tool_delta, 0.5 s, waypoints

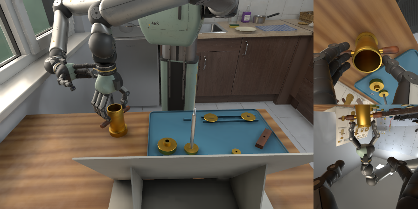R -313 339 714, 76 0 -65, 65 0 76, 86, tips 0 -53 145, 23 102 129, 0 51 146, -23 102 129. L -166 399 582, -1 100 1, 71 0 71, 63, tips 0 41 145, 23 -39 146, 0 -40 147, -23 -39 146. Base. Camera 505, -2 55 84, 100 3 0

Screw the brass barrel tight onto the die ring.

R500500500t500499500m500500500 L500500500500500500490t500495500i500505500m500505500r500505500 B500500500
